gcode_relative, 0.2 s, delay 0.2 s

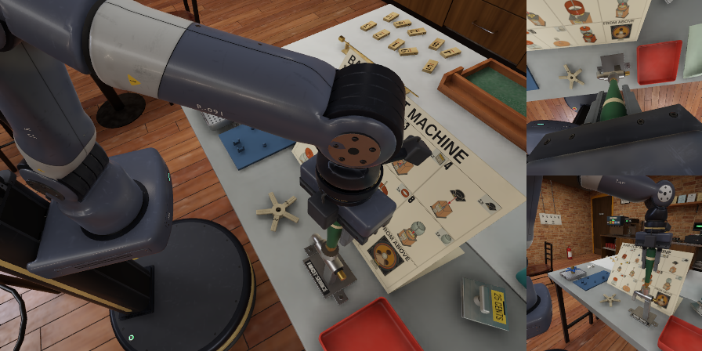R 500 -239 236, 1 -1 -100, 41 -91 1, 31. Base. Camera 400 -405 646, 3 57 -82, 97 -20 -11

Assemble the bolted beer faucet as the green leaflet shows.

G91 G1 X-0.8 Y-0.2 Z-0.2 A0.3 B0.1 C-23.6 S1.4
